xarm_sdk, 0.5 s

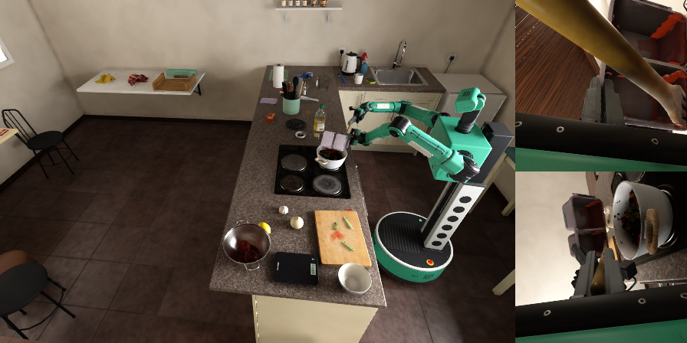R 659 -225 239, 52 82 -23, -2 -26 -97, 8. L 704 -24 258, 80 47 37, 11 50 -86, 2. Base. Camera 834 1633 1305, 21 -73 -65, -97 -25 -3
right.set_servo_cartesian([659.5, -225.2, 238.6, -103.5, -6.6, -30.8])
right.set_gripper_position(66)
left.set_servo_cartesian([704.2, -23.5, 258.1, -66.6, 20.5, -51.1])
left.set_gripper_position(19)
base.move(0.0, 0.0, 0.0)

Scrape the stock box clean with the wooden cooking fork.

right.set_servo_cartesian([659.7, -230.6, 229.4, -104.4, -6.7, -30.5])
right.set_gripper_position(3)
left.set_servo_cartesian([704.6, -24.2, 258.9, -66.1, 20.6, -51.1])
left.set_gripper_position(0)
base.move(0.0, 0.1, 0.0)
